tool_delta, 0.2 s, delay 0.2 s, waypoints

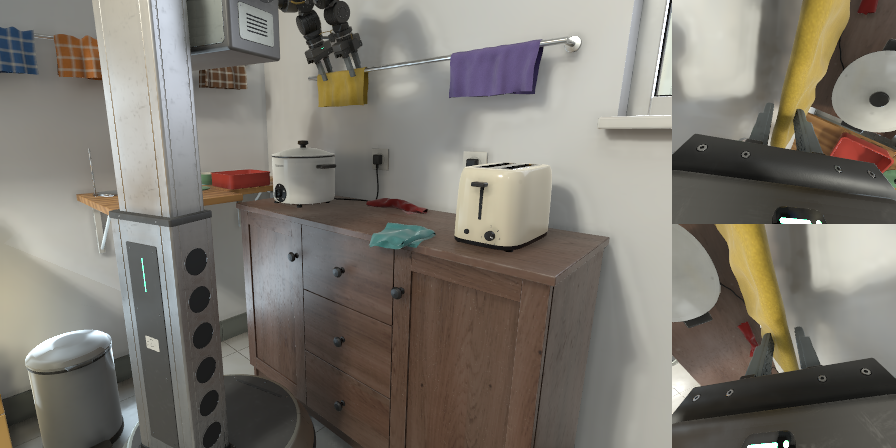R 76 -222 1607, 34 88 32, 64 -47 61, 30. L -32 -221 1720, 34 88 33, -63 47 -61, 29. Base. Camera 1080, 0 23 97, 100 1 0

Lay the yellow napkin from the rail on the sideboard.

R500501499500500500492 L499500500499500500492 B500500500
